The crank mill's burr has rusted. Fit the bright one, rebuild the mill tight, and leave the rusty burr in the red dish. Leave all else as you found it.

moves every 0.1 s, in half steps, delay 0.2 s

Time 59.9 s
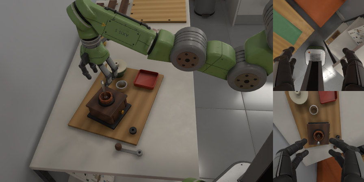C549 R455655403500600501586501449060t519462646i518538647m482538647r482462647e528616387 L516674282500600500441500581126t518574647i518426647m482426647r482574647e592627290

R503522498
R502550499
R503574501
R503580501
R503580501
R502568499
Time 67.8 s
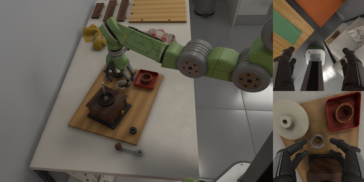C549 R468693435500600500586500449061t518461647i518539646m482539646r482461646e536636399 L516674282500600500441500580126t518574647i518426647m482426647r482574647e592627290

R501494502500426500500
R504498502500418500500
R504506502500422500500
R504514502500436500500
R503524501500462500500
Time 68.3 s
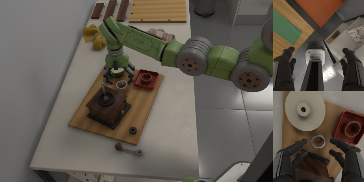C549 R467692435500600500600500502061t518461647i518539646m482539646r482461646e536634399 L516674282500600500441500580126t518574647i518426647m482426647r482574647e592627290

R503532501501486502500e500508500
R502530499
R503522498t500503500i500497501m500497501r500503501
R503512498500500500500t500508500i500492501m500492501r500508501
R503508498t500512499i500488500m500488500r500512500
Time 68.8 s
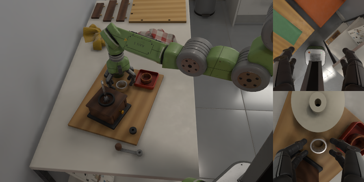C549 R467699436500600500597500525061t518461647i518539646m482539646r482461646e536634399 L516674282500600500441500580126t518574647i518426647m482426647r482574647e592627290

Rt500512500i500488500m500488500r500512500
R503500501t500503499i500495499m500495499r500505499
Rt500510497i500485496m500485496r500515496
Rt500517494i500476491m500476491r500524491
Ri500476492m500476492
